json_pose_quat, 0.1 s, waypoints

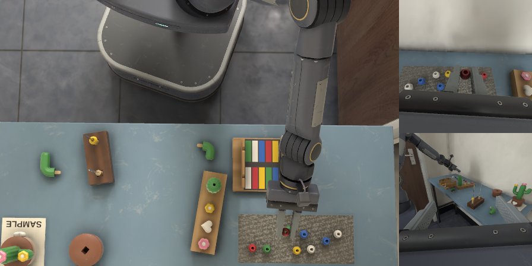R 357 -315 277, 34 93 -11, 94 -33 11, 110. L 588 525 120, 81 21 -55, 25 -97 1, 19. Base. Camera 604 322 1434, -12 -5 -99, -34 94 0
{"right": {"position": [0.357, -0.315, 0.277], "rotation": [0.351, -0.587, -0.460, -0.567], "gripper": 0.110}, "left": {"position": [0.588, 0.525, 0.120], "rotation": [0.057, -0.874, -0.114, -0.470], "gripper": 0.019}, "base": [0.000, 0.000, 0.000]}

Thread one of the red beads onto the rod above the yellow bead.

{"right": {"position": [0.356, -0.316, 0.277], "rotation": [0.351, -0.586, -0.460, -0.567]}, "left": {"position": [0.585, 0.497, 0.128], "rotation": [0.050, -0.876, -0.100, -0.470], "gripper": 0.015}}
